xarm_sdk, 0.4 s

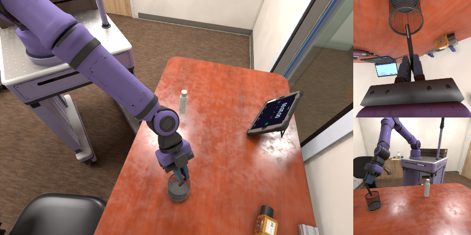R 1032 147 935, 61 0 -79, -1 100 -1, 10. Camera 1168 19 1485, -48 34 -81, 53 85 4
arm.set_servo_cartesian([1032.1, 146.7, 935.2, -179.5, 37.6, -179.1])
arm.set_gripper_position(89)

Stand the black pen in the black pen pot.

arm.set_servo_cartesian([1034.4, 147.2, 861.7, -179.5, 37.7, -179.2])
arm.set_gripper_position(0)
